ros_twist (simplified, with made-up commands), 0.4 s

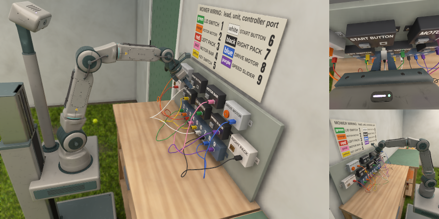R 668 68 1131, 67 0 -74, 0 -100 1, 17. Base. Camera 196 -908 1562, 29 83 -48, 95 -29 7

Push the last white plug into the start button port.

twist: {linear: {x: 0.000, y: 0.000, z: 0.000}, angular: {x: 0.00, y: 0.00, z: 0.00}}
gripper: {position: 0.000}
cmd_vel: {linear: {x: 0.000, y: 0.000}, angular: {z: 0.000}}
